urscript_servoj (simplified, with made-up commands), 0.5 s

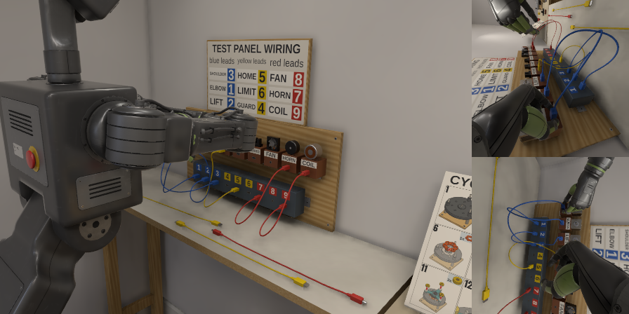R joints 82 -7 -88 105 28 -108 39, 427 107 196, 50 -50 -71, 71 71 0, 16, tips 15 25 124, 15 69 125, 6 43 74, -10 41 66, -21 39 60. L joints 98 71 -109 91 142 -32 -121, 576 331 190, 76 -4 -65, 2 100 -4, 8, tips 16 -31 123, 16 -64 126, 7 -45 63, -11 -43 57, -23 -42 51. Torso joints 411. Base. Camera -296 -762 509, 70 66 -27, 69 -73 1
right: servoj([1.4287, -0.1230, -1.5430, 1.8274, 0.4804, -1.8907, 0.6754])
right: rq_move(213)
right: set_thumb([0.015, 0.025, 0.124])
right: set_index([0.015, 0.069, 0.125])
right: set_middle([0.006, 0.043, 0.074])
right: set_ring([-0.010, 0.041, 0.066])
right: set_little([-0.021, 0.039, 0.060])
left: servoj([1.7146, 1.2428, -1.8937, 1.5801, 2.4839, -0.5660, -2.1035])
left: rq_move(233)
left: set_thumb([0.016, -0.031, 0.123])
left: set_index([0.016, -0.064, 0.126])
left: set_middle([0.007, -0.045, 0.063])
left: set_ring([-0.011, -0.043, 0.057])
left: set_little([-0.023, -0.042, 0.051])
set_torso([0.411])
set_base([0.000, 0.000, 0.0000])

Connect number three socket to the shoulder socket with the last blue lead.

right: servoj([1.4290, -0.1242, -1.5431, 1.8285, 0.4803, -1.8928, 0.6763])
right: set_index([0.015, 0.068, 0.125])
left: servoj([1.7487, 1.2771, -1.9060, 1.6279, 2.4423, -0.5633, -2.0505])
left: rq_move(225)
left: set_thumb([0.016, -0.030, 0.124])
left: set_index([0.016, -0.065, 0.124])
left: set_middle([0.006, -0.043, 0.073])
left: set_ring([-0.010, -0.040, 0.066])
left: set_little([-0.021, -0.039, 0.060])
set_base([0.000, 0.000, 0.0003])
